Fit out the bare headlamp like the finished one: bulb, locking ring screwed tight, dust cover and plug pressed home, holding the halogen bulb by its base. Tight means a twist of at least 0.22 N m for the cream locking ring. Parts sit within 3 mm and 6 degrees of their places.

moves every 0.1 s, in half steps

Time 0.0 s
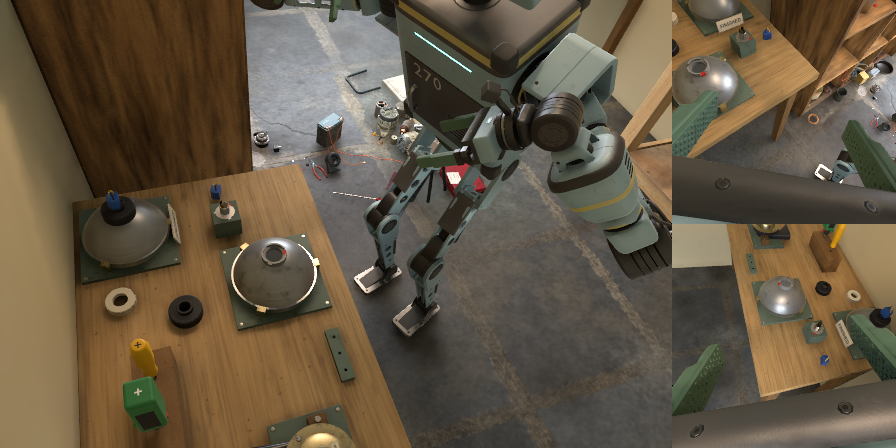C551 R493638498496556417408465481110e467668581 L553655425427559534546506589110e649672387

hold
B500502500
B501507500
B502513500
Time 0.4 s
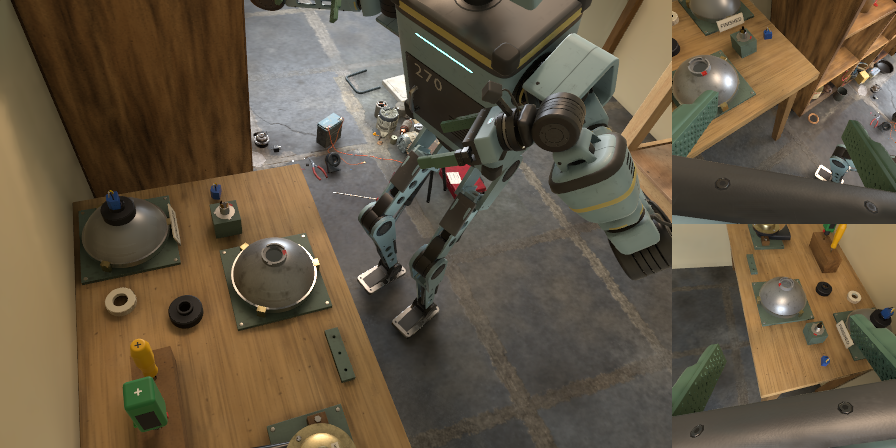C551 R494638497496556417408465481110e468668580 L554655424427559534546506589110e650672385

B503519500
B504525500
B505529499
B506532499
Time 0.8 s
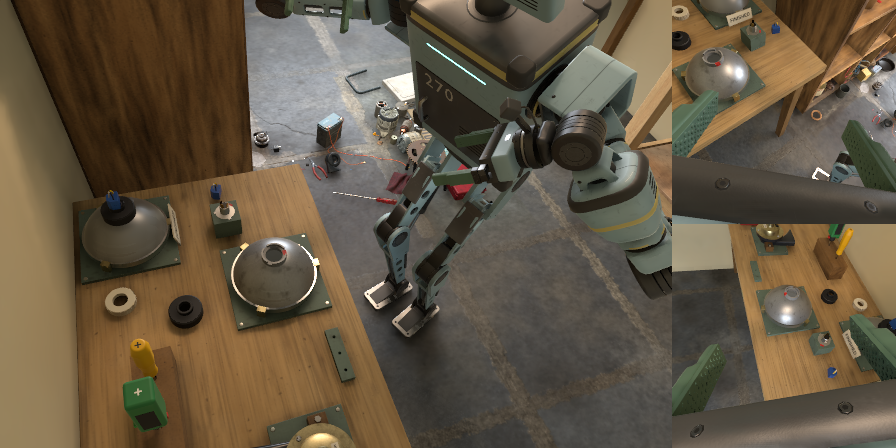C551 R500638486496556417408465481110e473668571 L560655413427559534546506588110e655672376

B506533500
B506534500
B505533500
B505530500
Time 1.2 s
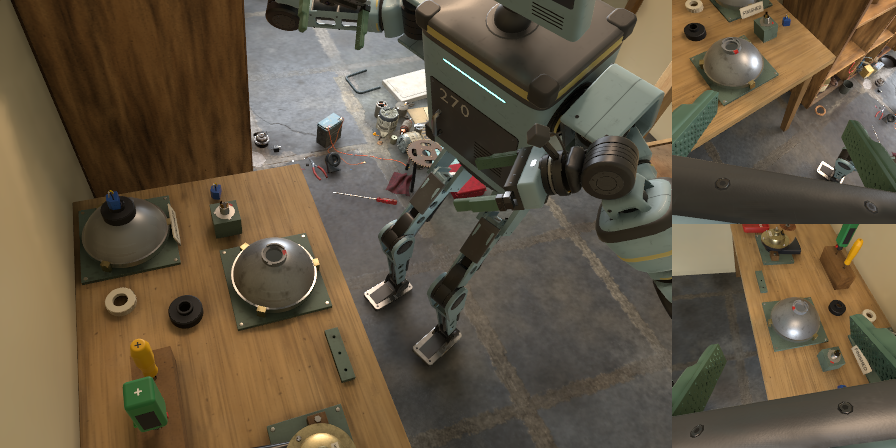C551 R507638473496556417408465481110e481668558 L567655400427559535546505588110e662672363

B504527500
B504523499
B503517499
B502511500
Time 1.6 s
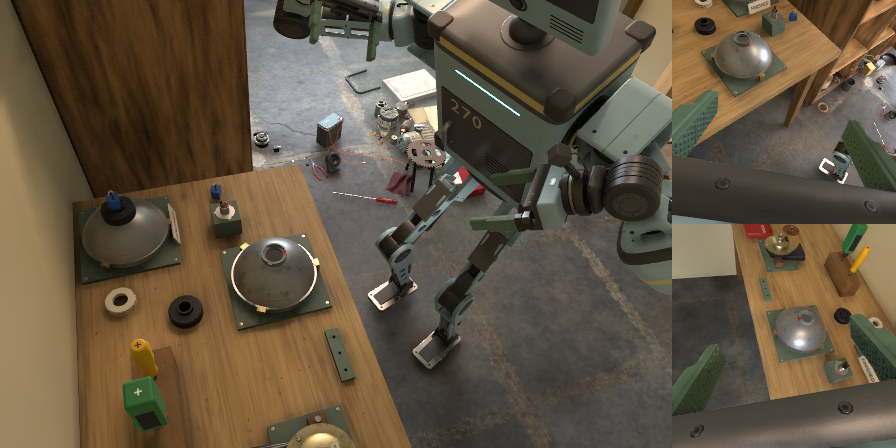C551 R512638464495556418408465482110e486668549 L572655391427559535547505588110e667672354

hold
B502503500
B505506500
B508512500
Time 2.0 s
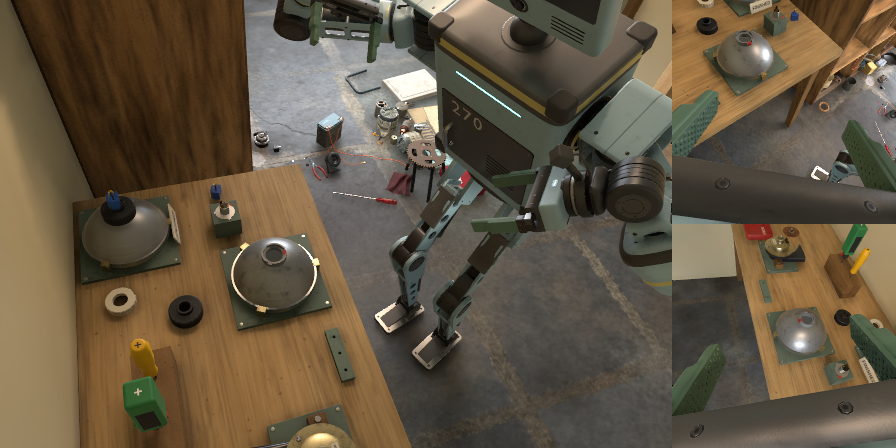C551 R512638463495556417408465482110e487668546 L572655390427559534546506588110e668672351

B512518500
B516524500
B518528500
B520530499
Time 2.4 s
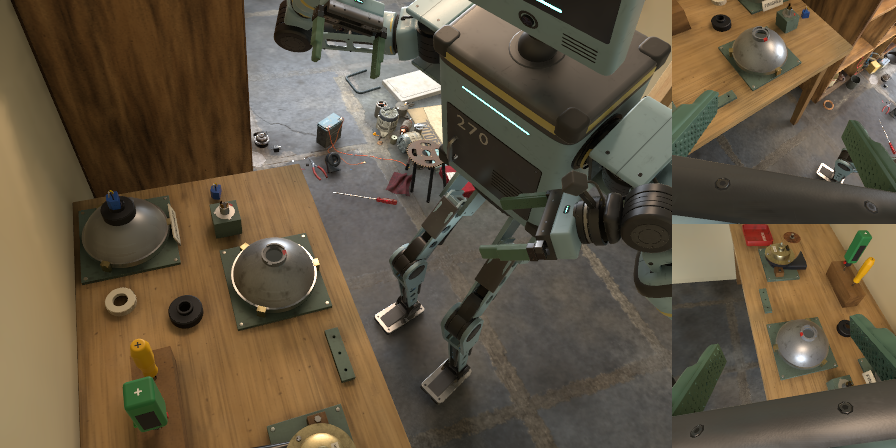C551 R513638449495556417408465482110e488668534 L573655376427559535546506588110e669672340

B522532499
B524534500
B524536500
B524536500
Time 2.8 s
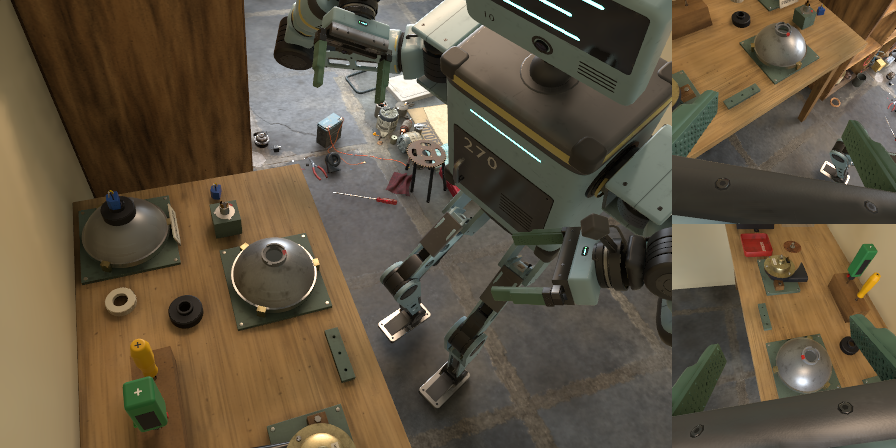C551 R515638431495556417408465482110e489668516 L575655358427559535547505588110e670672322

B523535499
B522533499
B520530500
B518526500
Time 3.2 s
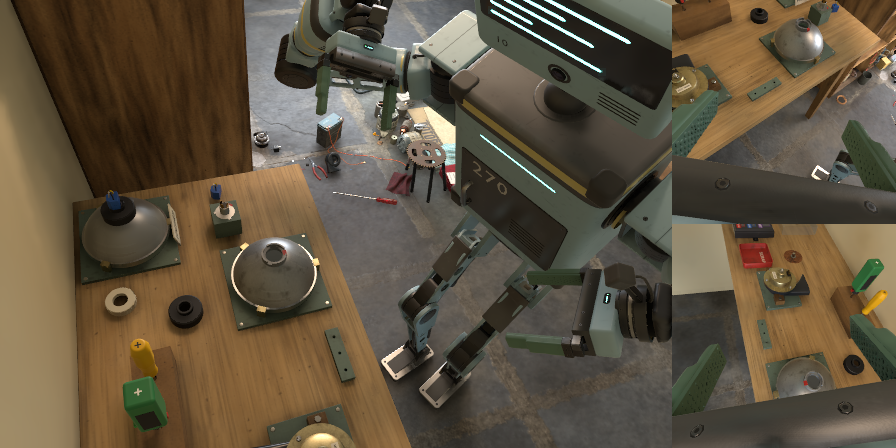C551 R516638414495556417408465482110e491668499 L576655340427559535547505588110e672672304

B516523500
B513519500
B509513500
B505508500
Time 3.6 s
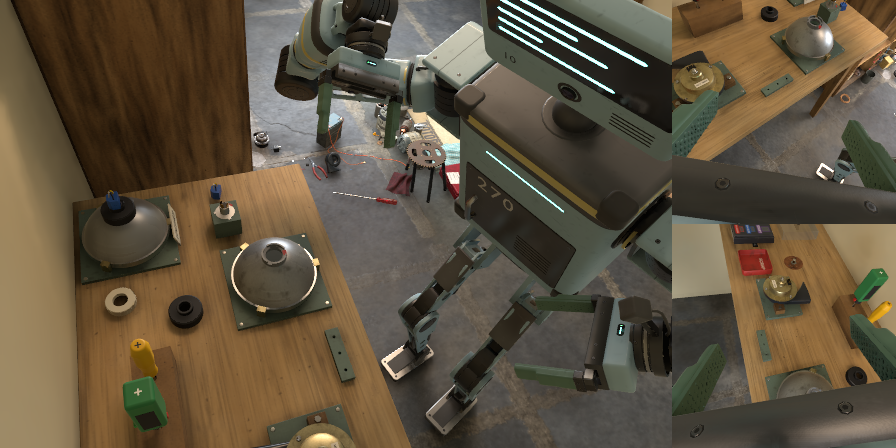C551 R517638404495556418408465482110e492668489 L577655331427559535547505588110e672672293

hold
hold
hold
hold
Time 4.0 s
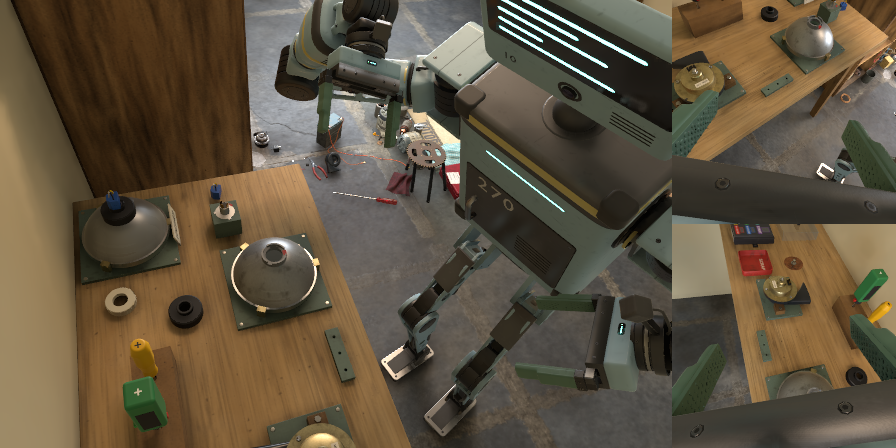C551 R517638405495556417408465482110e492668488 L577655332427559535547506588110e673672293

hold
R501502498 L500502500
R498512499e498508503 L498512499e498512499
R497528498501500498500e494520506 L498528499501500498500e495528497
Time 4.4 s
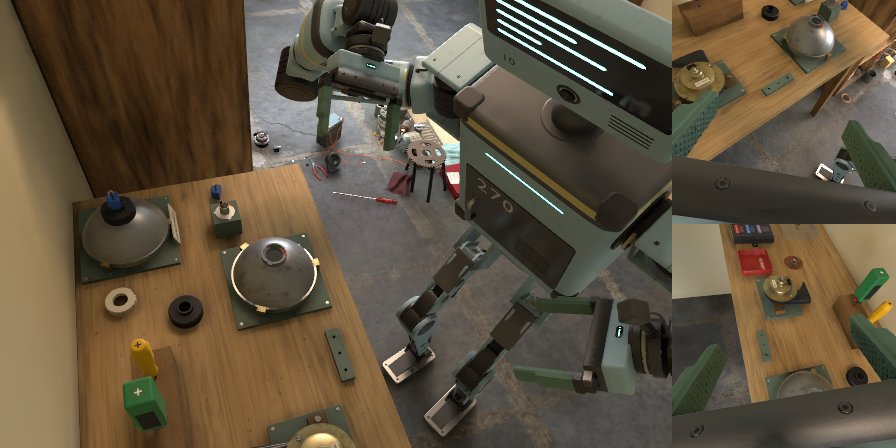C551 R517640404495556418408466482110e492669488 L577657331427559535547505588110e673673293

R497542498e491532504 L498542499e493542493
R498546499e491540504 L498546499e494548494
R500552500500500500500e494546506 L500552500500500500500e500550496
R502546501e495540504 L502546501e500544496
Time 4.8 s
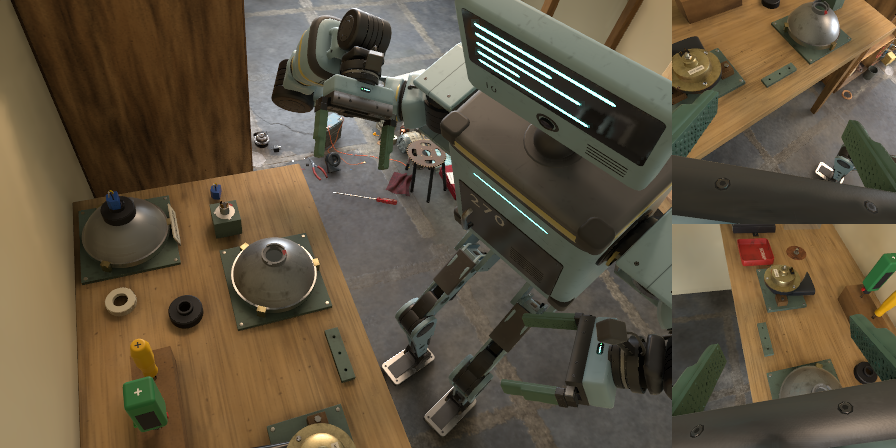C551 R517652404496557418408466482110e490678489 L576669331428560535547504588110e672684291

R501538503e493536500 L502538501e496542495
R501534503e492534497 L500536500e494540494
R500540500e494538498 L500538500e496542495
R500542500e496540500 L502540501e499542497
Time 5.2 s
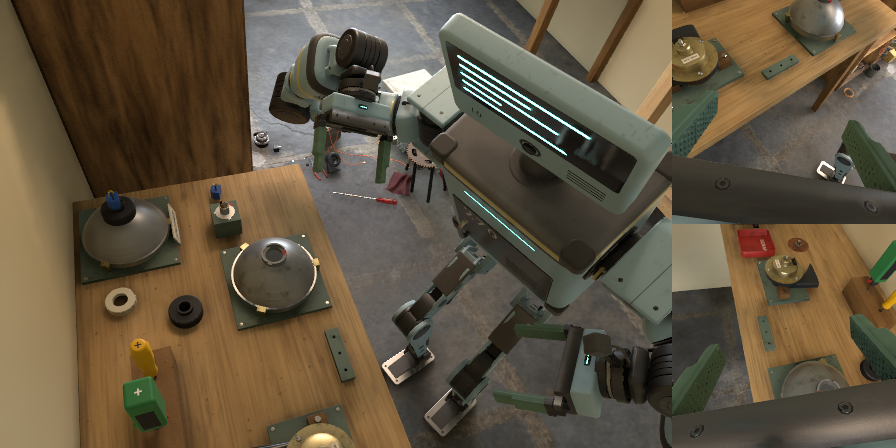C551 R517660404496557418408466482110e489686489 L577677331428559535547504588110e671693290

R502536501e496534500 L500536500e499538497
R502536501e496534502 L500536500e501536498
R502534501499500502500e498532503 L500534500e501534498
R502530501e498528503 L502532501499500502500e501532498
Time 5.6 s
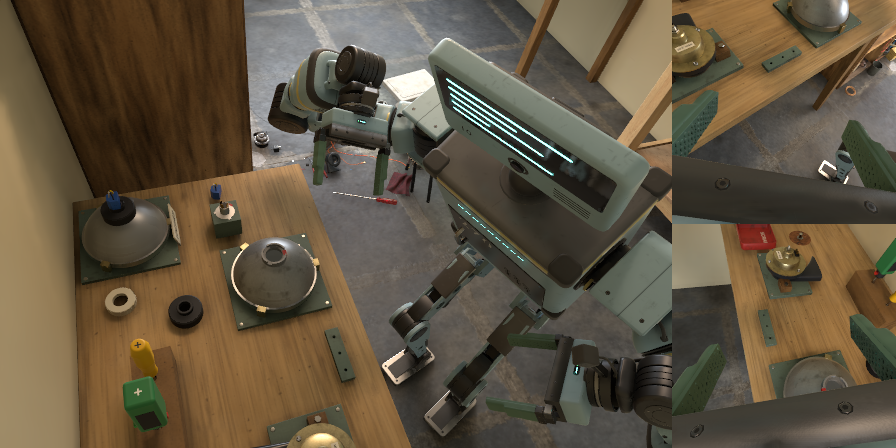C551 R517668405495556418408466482110e488694490 L577685331428559535547505588110e671701290

R500524500e494524498 L502526501e496530495
R500514500e495516497 L502514501e492522495
Le495508497
R502500501
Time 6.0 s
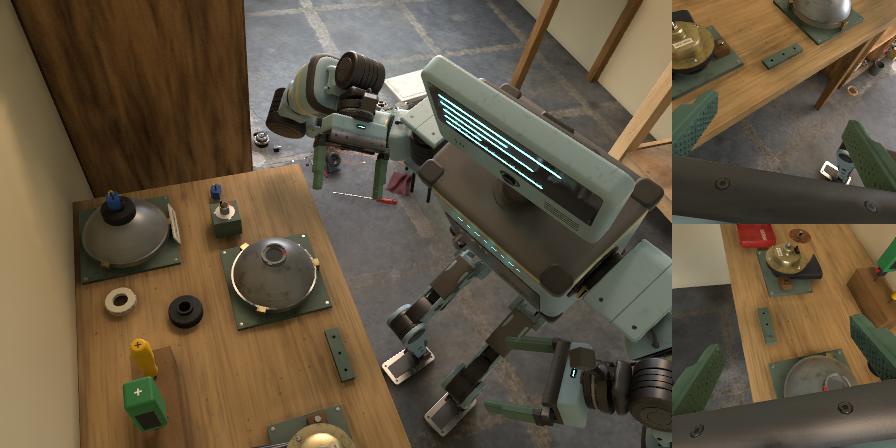C551 R517670405495556418408465482110e487697489 L577687331427559535547505588110e671705289

hold
hold
hold
R491508504502502497460
R477516509504506493460
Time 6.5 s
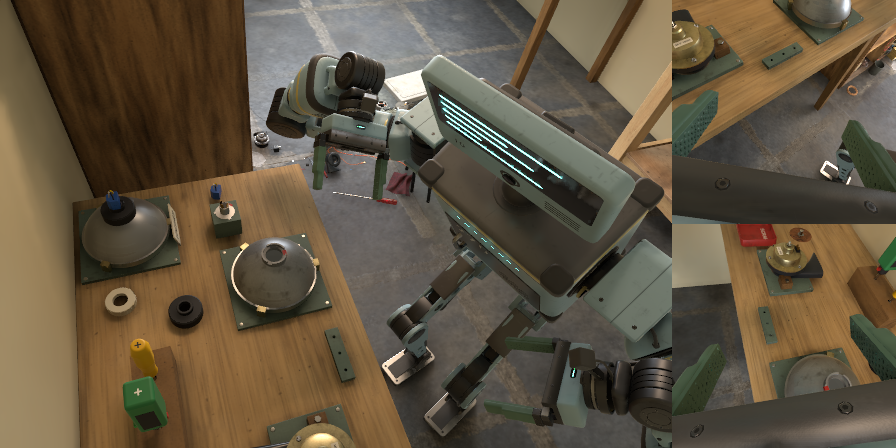C551 R516671405495557418407467482104e487697490 L577687331427559535547505588110e671705289

R460524517509512489460
R448534526514516485460
R437540531516520482472
R432544532516524482500
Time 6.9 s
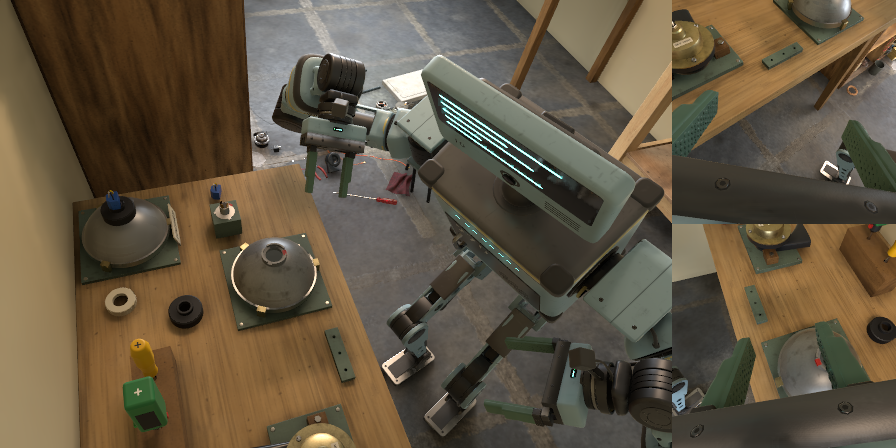C551 R506678410493565425403478491047e491700499 L577687331427559535547505588110e671705289

R429546533516526482500
R429546533518526483500
R431544534517526485500
R431544534516528486500
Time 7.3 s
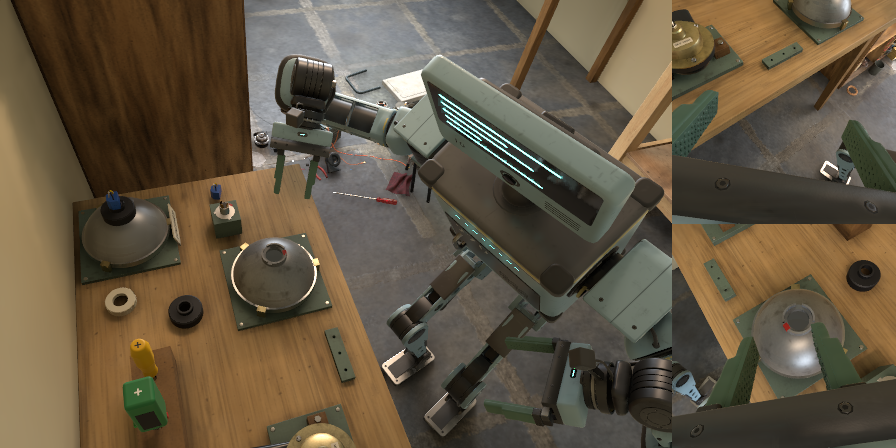C551 R490688417488575435401491508047e495700507 L577687331427559535547505588110e671705289

R431544534516528486500
R431544534516528486500
R428544535515530488500
R431544534515530488500
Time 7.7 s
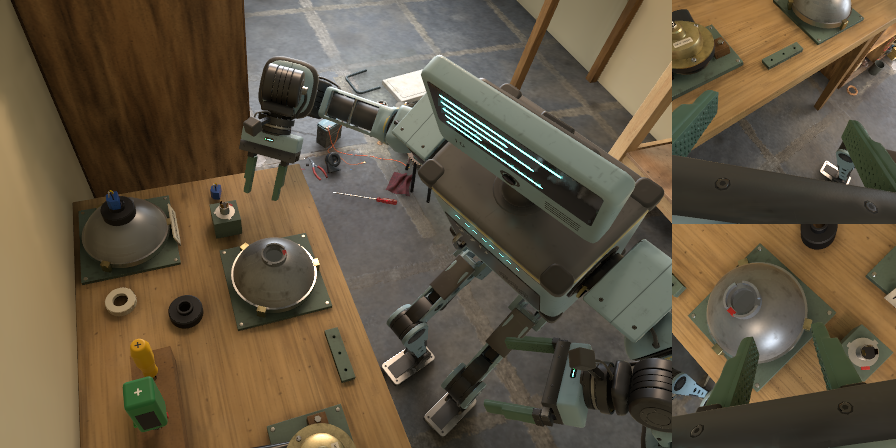C551 R476696424484583446403498526047e498700511 L577687331427559535547505588110e671705289

R431544534515530491500
R431542534514530493500
R436540533513528494500
R444534528510526495500
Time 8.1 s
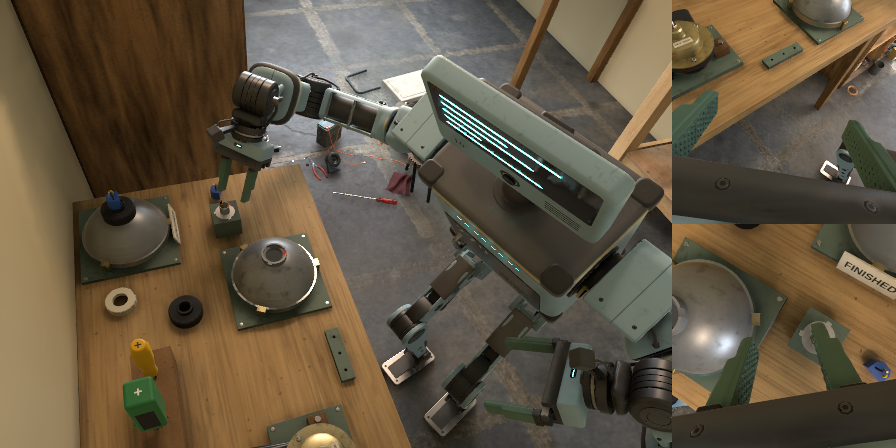C551 R459707432479590462413501549047e498701511 L577687331427559535547505588110e671705289

R458526521509520496500
R473516513506514499500
R487508506
hold
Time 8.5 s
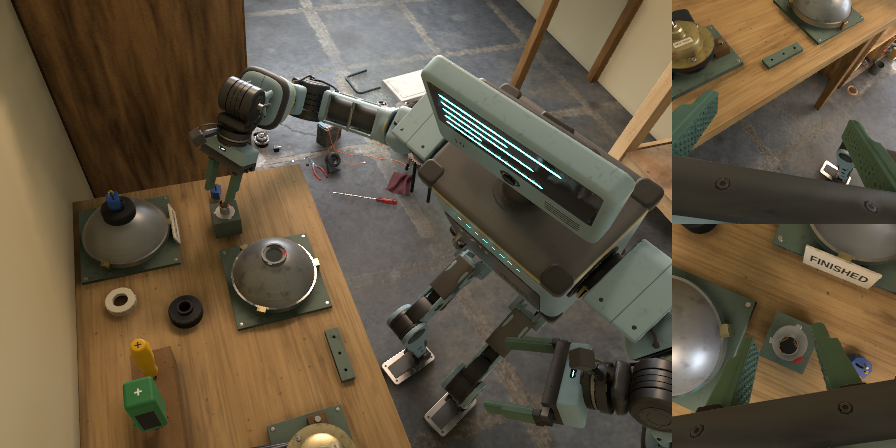C551 R453711435477592468419500559047e497701510 L577687331427559535547505588110e671705289

hold
hold
R503512502
R507526504500500500495
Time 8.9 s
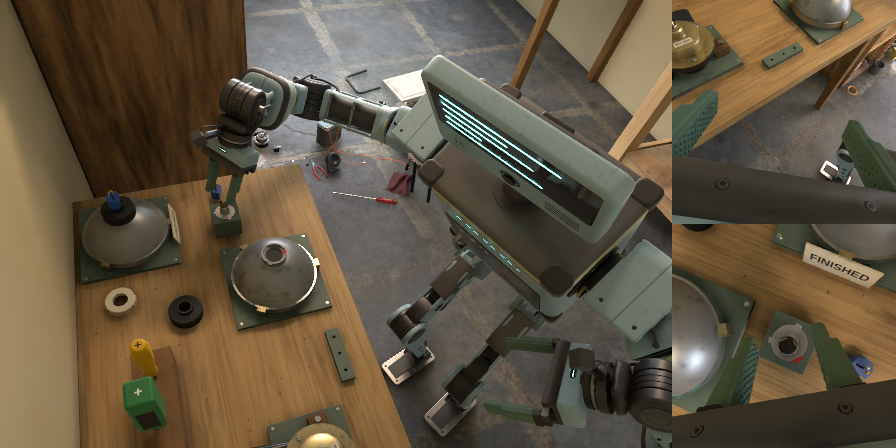C551 R453713436477592468419500559047e498701511 L577687331427559535547505588110e671705289

R506544506
R504554505
R502546501500500500495
R500528500
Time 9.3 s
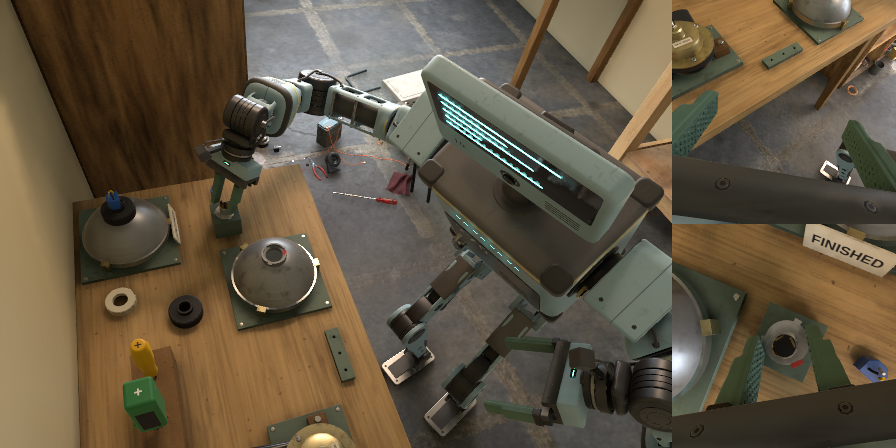C551 R454722436477592468419500559037e501701516 L577687331427559535547505588110e671705289

R500514500500500500497
hold
hold
R502500501500500500495
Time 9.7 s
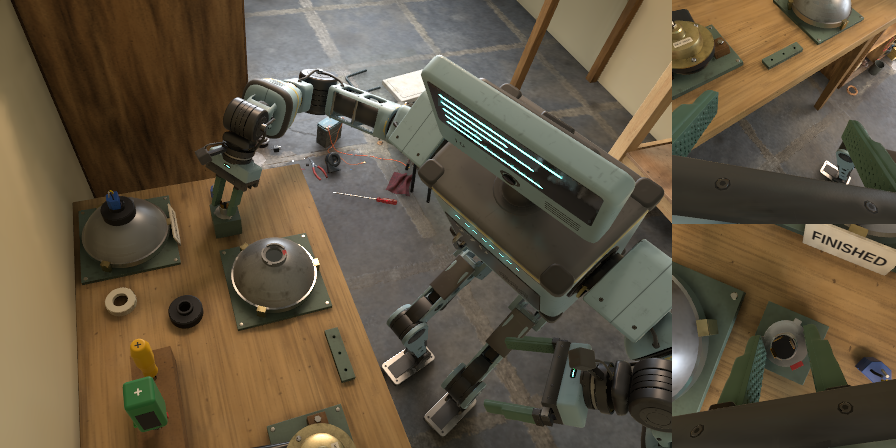C551 R454724436477592468419500559029e502701516 L577687331427559535547505588110e671705289

hold
R500500500500500500495
hold
R500500500501500498495
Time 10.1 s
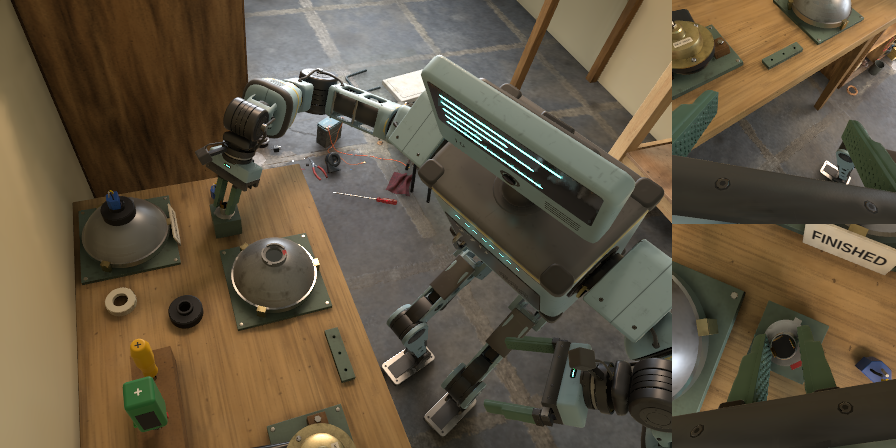C551 R454724436477592468419500559021e502701517 L577687331427559535547505588110e671705289

hold
R500500500500500500495
hold
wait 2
R500484500
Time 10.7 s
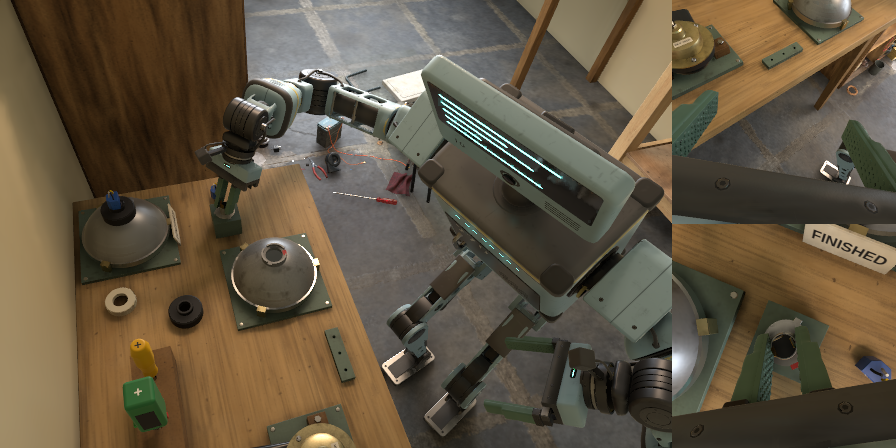C551 R454724437477592468419500559020e502701516 L577687331427559535547505588110e671705289

R500468500
R498452499
R501440498
R510436492501508498500
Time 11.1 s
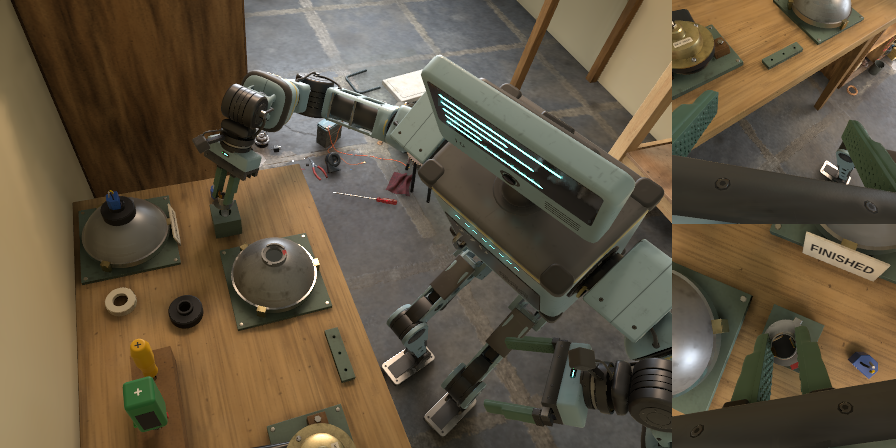C551 R454714436477592468419500559020e499701512 L577687331427559535547505588110e671705289

R521438485501520498500e475488465
R543452470504538498500e473474461
R560466458503556495500e470470455
R568474453502562497500e468466446
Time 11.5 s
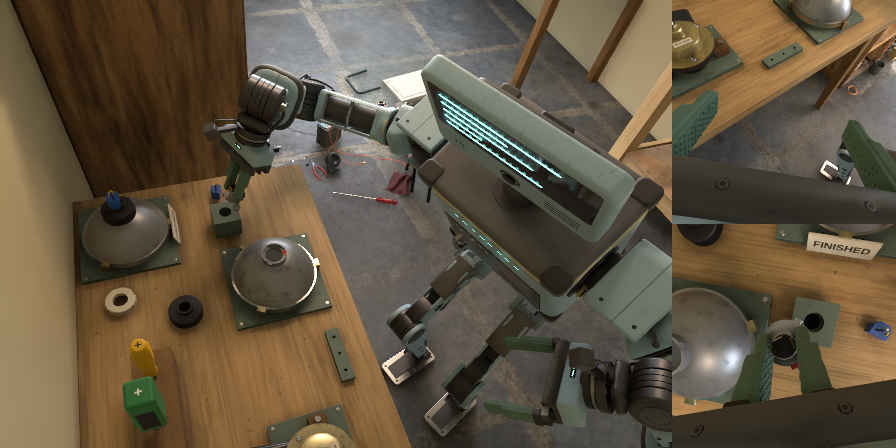C551 R461704432473593476434500575020e493697503 L577687331427559535547505588110e671705289

R567476455500562500500e471454441
R563478457499558502500e477436450
R558480461498554503500e484422459
R544484471498544503500e493432467 Le500500500
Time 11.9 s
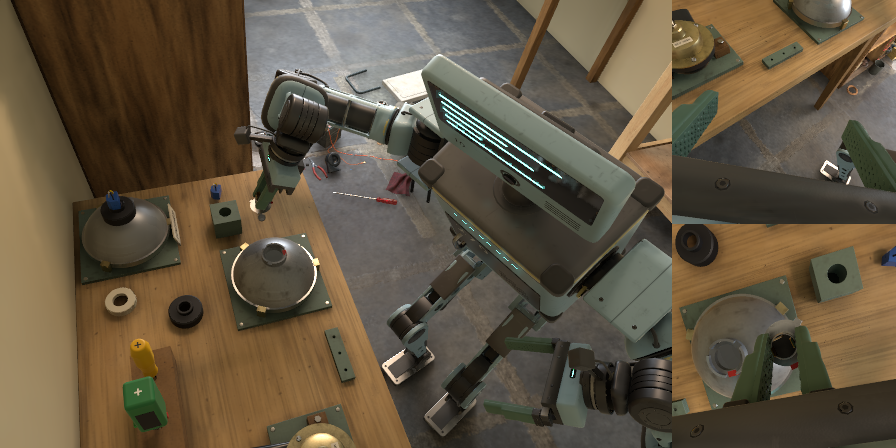C551 R477698421463593492478499598020e488684492 L577688331427559535547505588110e671705289

R529488481498530503500e498448477
R516494489497516501500e499474483
Re500492493
hold
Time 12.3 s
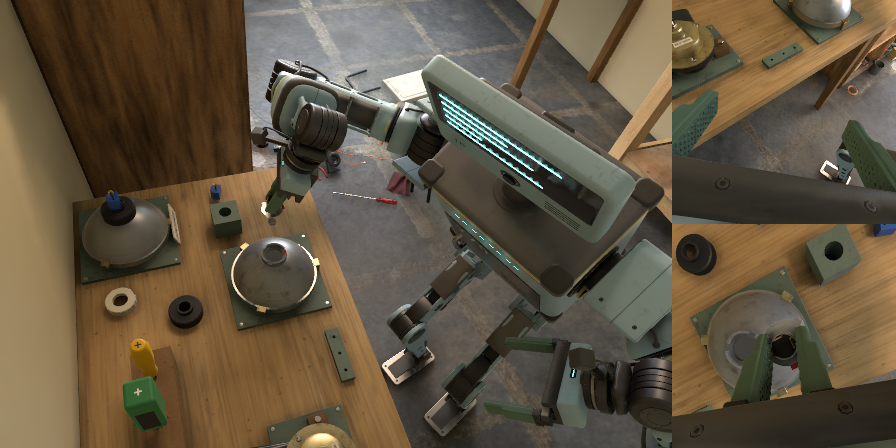C551 R481696418461592497493500600020e487677488 L577687331427559535547505588110e671705289

R499500502500500500500
R500500500
R502500489e499492490
R504500472e498478477
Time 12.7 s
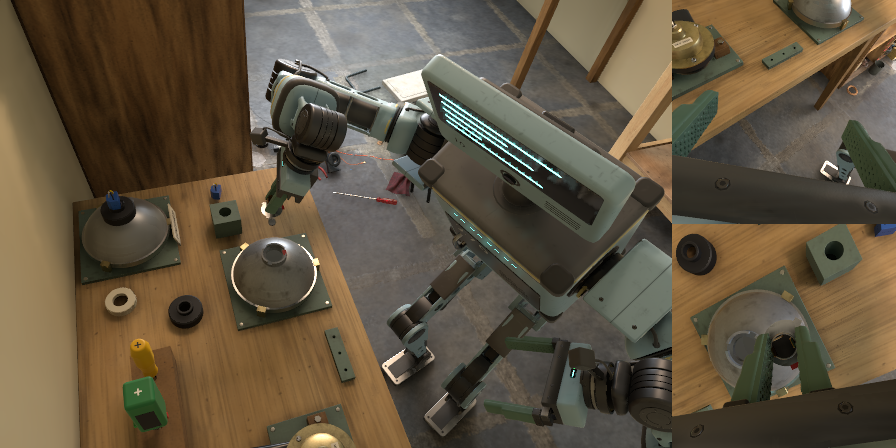C551 R481697418461592497493500600020e487676488 L577687331427559535547505588110e671705289

R508502446e496464462
R512508422500500500500e496454440
R509530434500502500500e500460452
R504554467e501486484
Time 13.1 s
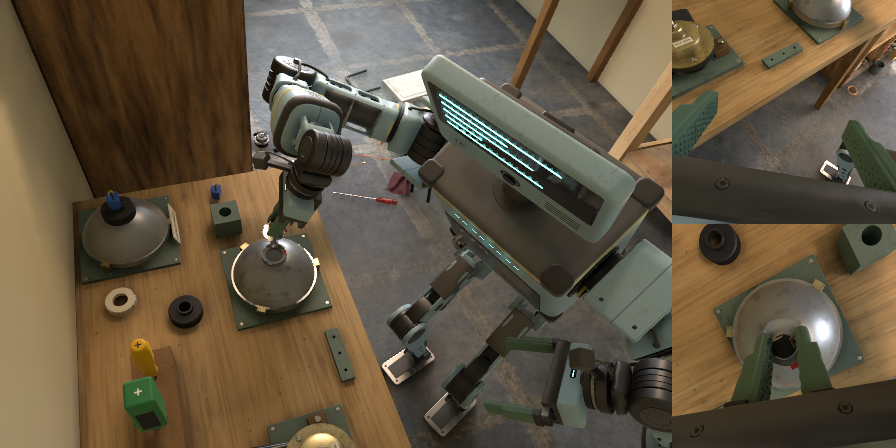C551 R483700404461592498494500600020e487667477 L577688331427559535547505588110e671705289

R501562491e497512501
R500556500e496520502
R500542500
R500528500
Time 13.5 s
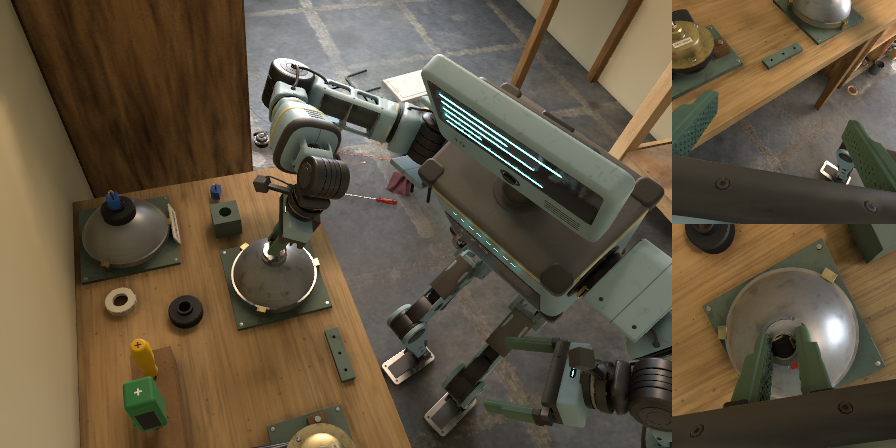C551 R483712403461592498494500600020e486671478 L577687331427559535547505588110e671705289

R500514500
hold
hold
R500500500
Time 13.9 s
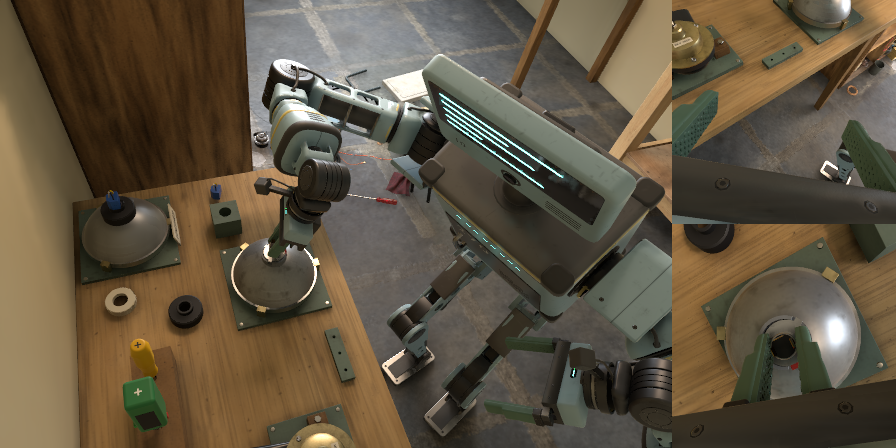C551 R483712403460592498494500600020e486671478 L577687331427559535547505588110e671705289

R502486501
R500468500
R499454502
R500450500
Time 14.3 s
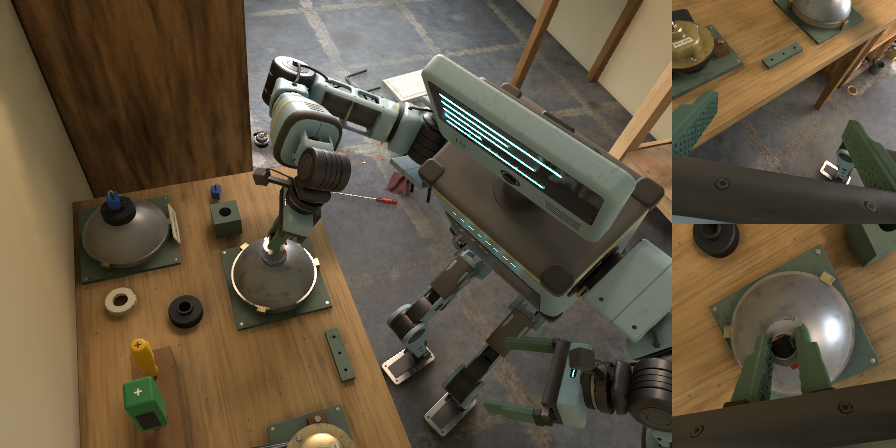C551 R483705403461592497494500600020e487669478 L577687331427559535547505588110e671705289

R500452500
R500460500
R502472501
R500484500
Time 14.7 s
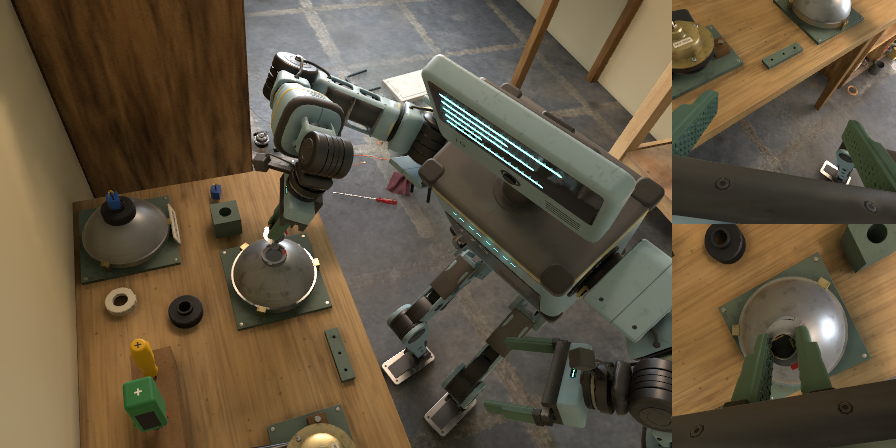C551 R484697403461592497494500600020e487665477 L577687331427559535547505588110e671705289

hold
hold
hold
R500516500e501498506
R500532500499500502500e498510506
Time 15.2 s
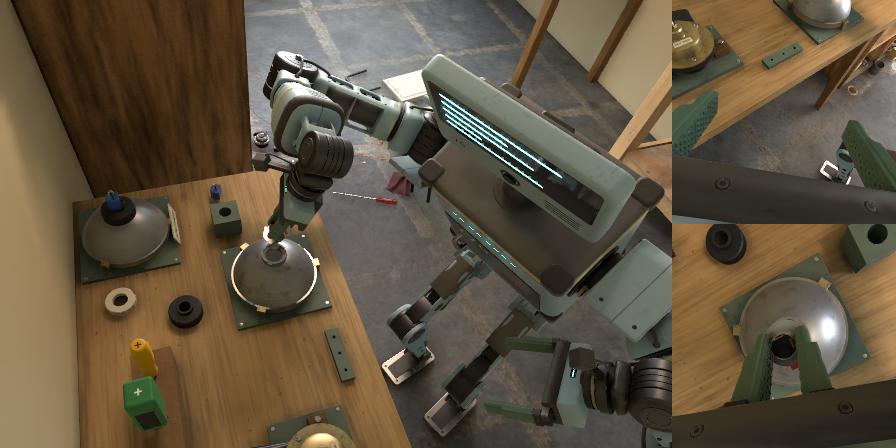C551 R484697403461592497494500600020e488665477 L577687331427559535547505588110e671705289

R498548499498500503500e496520507
R499556497496500502500
R501548498
R501534498
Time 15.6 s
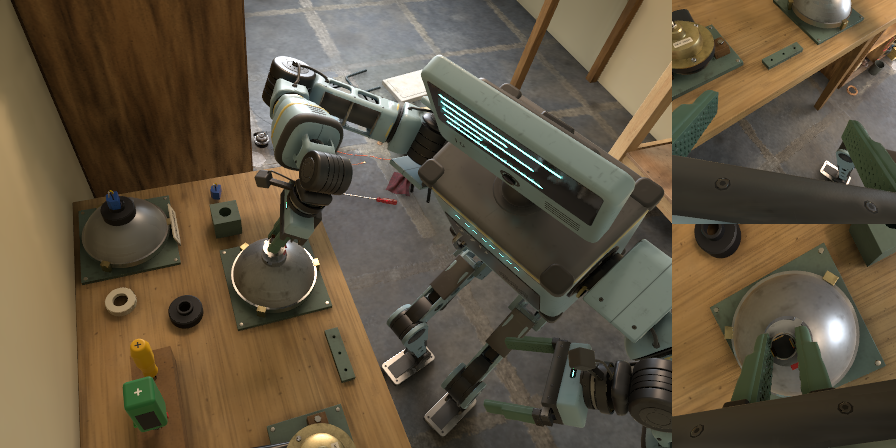C551 R484709403459591496494502600020e487670478 L577687331427559535547505588110e671705289

R500516500
hold
R500500500
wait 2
R500506500
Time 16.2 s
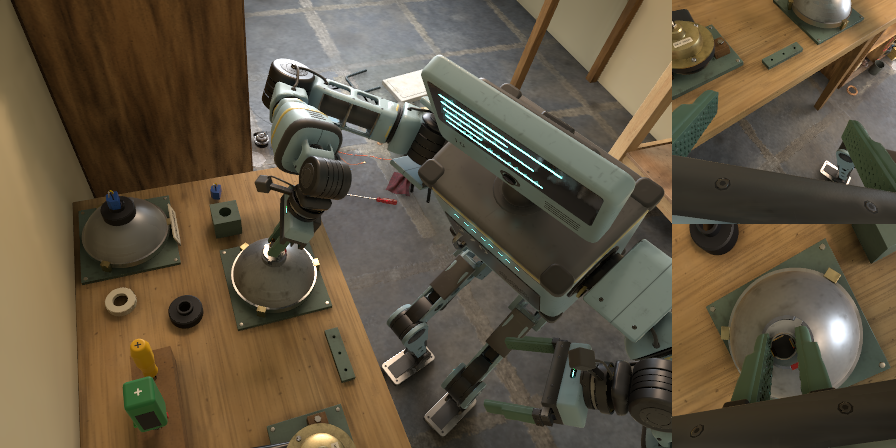C551 R483711403459591496494502600020e486671478 L577687331427559535547505588110e671705289

R500510500
R500512500500498500500
R500512500
hold
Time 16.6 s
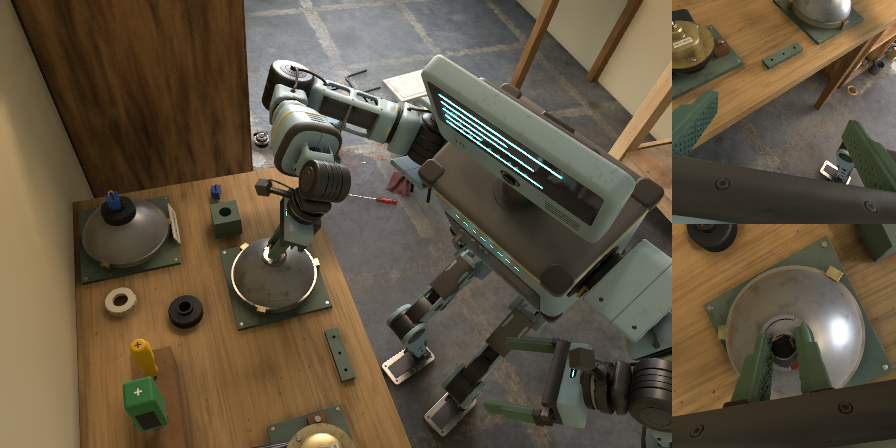C551 R483713402459591495493502600020e486672479 L577687331427559535547505588110e671705289

hold
R500502500500500500516
hold
hold
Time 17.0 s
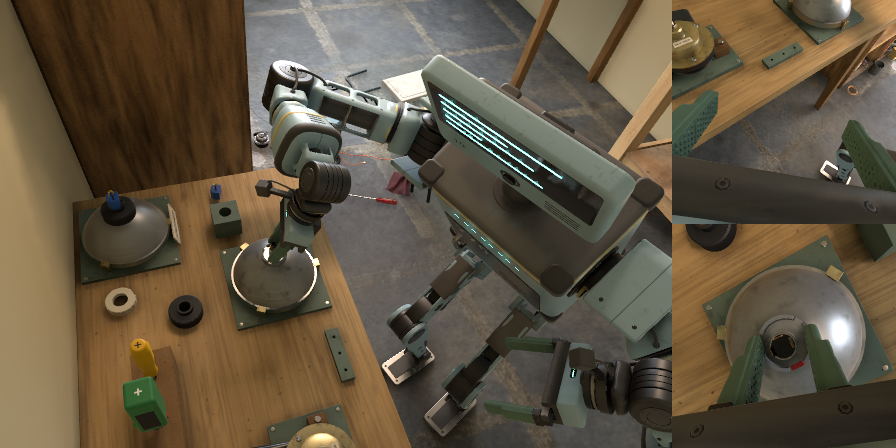C551 R484714403459591495493502600036e486672478 L577687331427559535547505588110e671705289

hold
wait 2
R500484500
R496468500500500500539
R475460494500496500500
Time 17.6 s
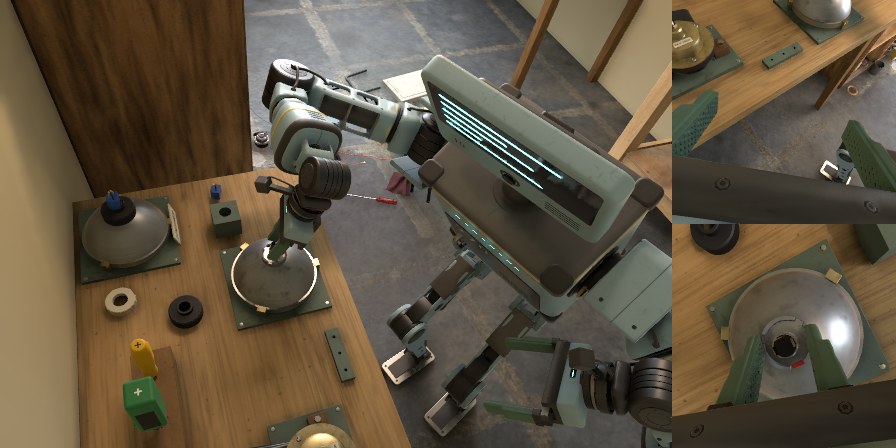C551 R483710402459591495493502600042e486671478 L577687331427559535547505588110e671705289

R451462488500492500500
R425486480499486502500
R406514476501482503500e497512501
R398528478501482503500e497514498
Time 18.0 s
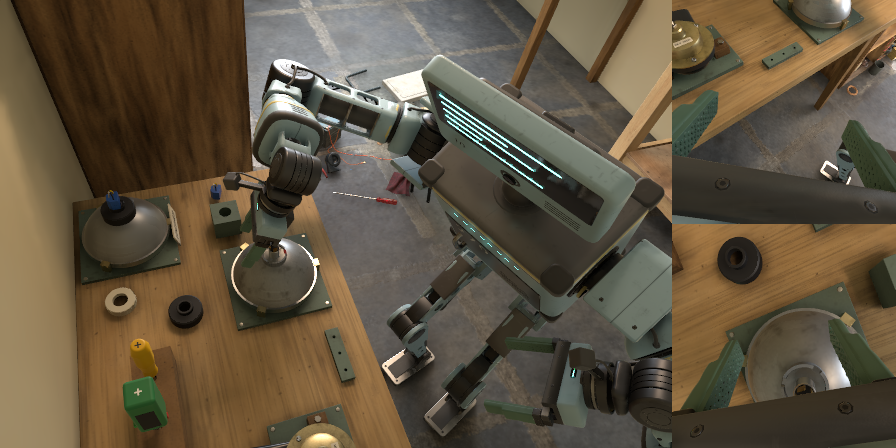C551 R468707398460591491484502599075e486671478 L577687331427559535547505588110e671705289

R399528476500480504500
R399528476500480504500
R397526475500482504500
R397526475500482504500
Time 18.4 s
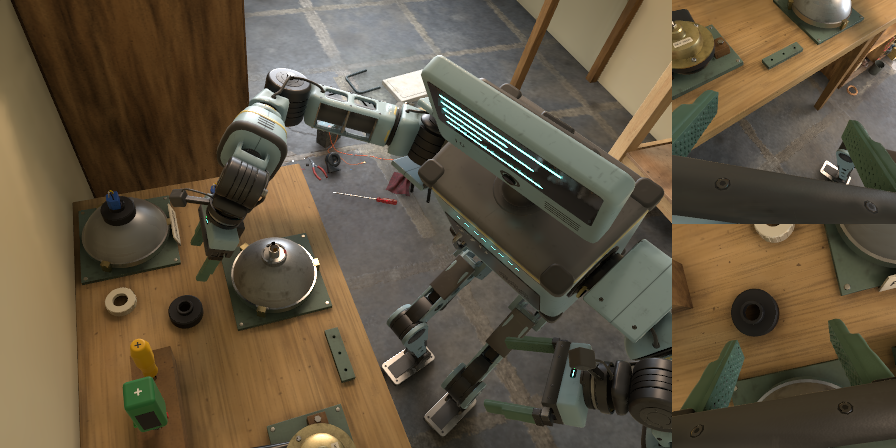C551 R446713393460590485470502595075e485675474 L577687331427559535547505588110e671705289

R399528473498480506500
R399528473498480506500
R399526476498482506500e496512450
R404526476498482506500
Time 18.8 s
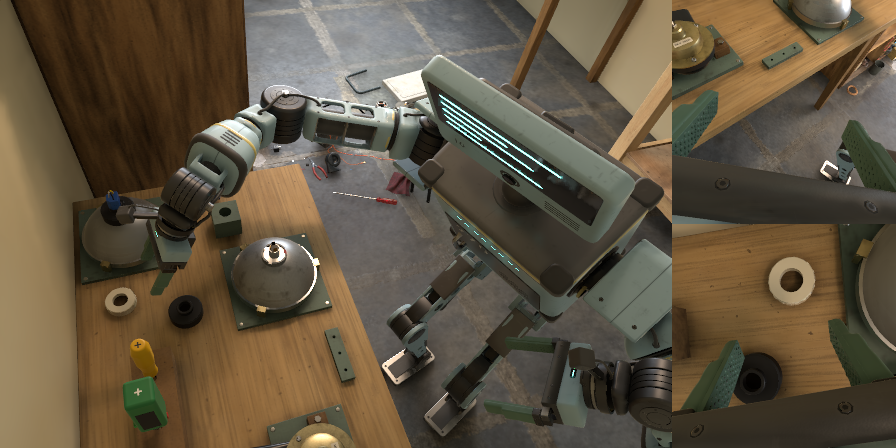C551 R423719387459589479456501590075e484679465 L577687331427559535547505588110e671705289

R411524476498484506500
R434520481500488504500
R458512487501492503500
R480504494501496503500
